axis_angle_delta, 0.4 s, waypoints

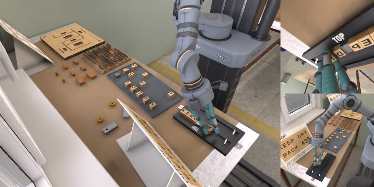R 445 267 843, -12 47 -88, -7 -88 -46, 31. Base. Camera 948 442 1474, -48 -55 -69, -74 68 -3

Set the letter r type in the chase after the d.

position: -0.3 -0.3 -0.4; rotation: -0.02 -1.00 -0.01 7.6; gripper: 2.6
base: 0.0 0.1 0.0
